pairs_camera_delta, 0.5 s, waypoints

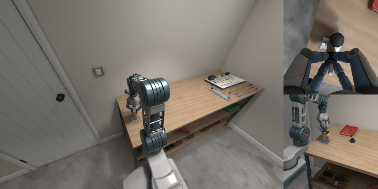R -57 124 777, 0 78 63, 100 0 1, 21, tips 0 -20 156, 20 0 157, 0 21 157, -20 0 157. Base. Camera 1573, 0 -78 -62

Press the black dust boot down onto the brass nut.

position x=+0 y=-1 z=-1 rotation rx=-0.3 ry=+0.1 rz=+0.0 grip=+5 thumb thumb_x=+0 thumb_y=-4 thumb_z=+0 index index_x=+3 index_y=+0 index_z=+0 middle middle_x=+0 middle_y=+3 middle_z=+0 ring ring_x=-3 ring_y=+0 ring_z=+0 | base forward=+0 left=+0 turn_left=+0.0
